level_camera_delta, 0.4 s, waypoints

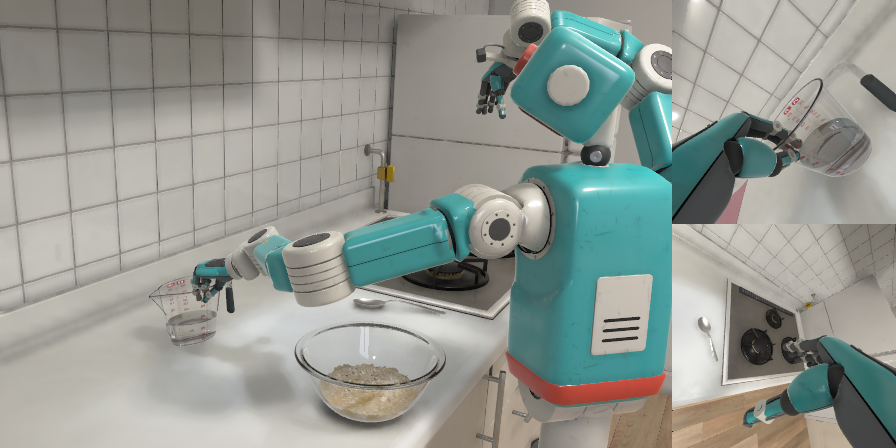R 261 99 1117, 0 100 0, -24 0 97, 63, tips 10 -8 81, 14 69 82, 3 70 83, -8 70 80, -19 69 68. L -208 414 1048, -35 92 16, 85 38 -37, 0, tips 8 -27 82, 18 -33 82, 5 -37 84, -6 -27 38, -14 -28 34. Camera 504, 1 26 97, 100 -3 0

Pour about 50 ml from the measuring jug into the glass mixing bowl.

R500500501500500500500 L507501469500515500500t507476487i495508496m498515491r500500500l500500500
